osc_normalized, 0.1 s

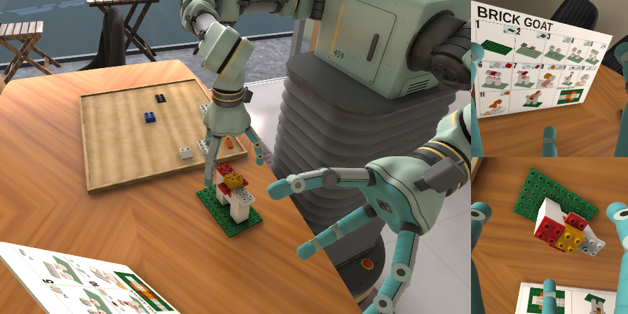R 473 55 886, 0 0 -100, -8 100 0, 134, tips 0 -75 149, 65 37 149, -65 37 149. L 539 399 1049, 92 -2 -39, 30 -57 76, 142, tips 0 82 147, 71 -41 147, -71 -41 147. Base. Camera 718 524 1345, -38 -66 -65, -88 47 4

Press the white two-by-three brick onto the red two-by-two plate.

[0.000, 0.000, 0.000, 0.000, 0.000, 0.000, -1.00, 0.000, 0.000, 0.000, 0.000, 0.000, 0.000, 0.000, 0.000, 0.000, 0.000, 0.000, 0.000, 0.000, 0.000, 0.000, -1.00, 0.000, 0.000, 0.000, 0.000, 0.000, 0.000, 0.000, 0.000, 0.000, 0.000, 0.000, 0.000]
